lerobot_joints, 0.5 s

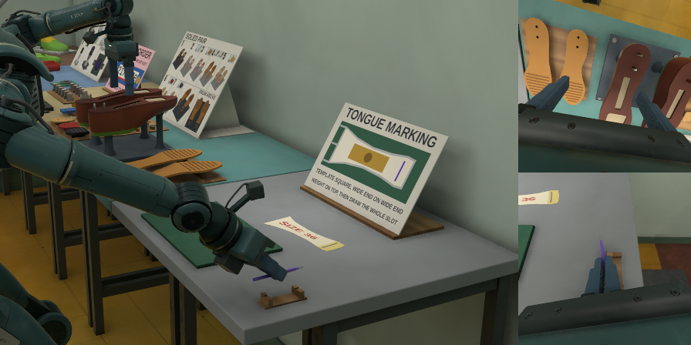R joints 76 107 -102 100 -71 17 -37, 396 -587 45, 74 0 -68, 16 -97 17, 4. L joints 96 58 -77 107 -82 106 -130, 427 273 205, 0 0 -100, 0 100 0, 110. Torso joints 312. Base. Camera -181 -1582 582, 46 84 -30, 88 -48 1
{"right_j1.pos": 75.6, "right_j2.pos": 106.9, "right_j3.pos": -102.4, "right_j4.pos": 99.7, "right_j5.pos": -71.2, "right_j6.pos": 17.3, "right_j7.pos": -36.7, "right_grip.pos": 4, "left_j1.pos": 95.6, "left_j2.pos": 58.3, "left_j3.pos": -77.3, "left_j4.pos": 107.3, "left_j5.pos": -81.7, "left_j6.pos": 105.8, "left_j7.pos": -129.6, "left_grip.pos": 100, "t1.pos": 311.8, "forward.pos": 0.0, "left.pos": 0.0, "turn_left.pos": 0.0}

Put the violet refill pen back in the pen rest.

{"right_j1.pos": 84.2, "right_j2.pos": 106.2, "right_j3.pos": -114.0, "right_j4.pos": 94.8, "right_j5.pos": -53.9, "right_j6.pos": 13.8, "right_j7.pos": -43.7, "right_grip.pos": 0, "left_j1.pos": 95.7, "left_j2.pos": 58.3, "left_j3.pos": -77.2, "left_j4.pos": 107.2, "left_j5.pos": -81.7, "left_j6.pos": 105.8, "left_j7.pos": -129.5, "left_grip.pos": 100, "t1.pos": 311.5, "forward.pos": -0.1, "left.pos": -0.2, "turn_left.pos": 0.0}
